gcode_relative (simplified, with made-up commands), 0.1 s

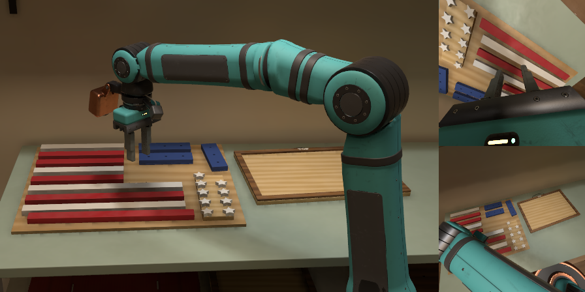R 358 592 174, 0 -2 -100, -87 49 -1, 38. Camera -910 201 823, 89 14 -43, 17 -98 5

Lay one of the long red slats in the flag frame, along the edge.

G91 G1 X1.7 Y6.1 Z-4.8 A-0.3 B-0.2 C4.0 S38.1
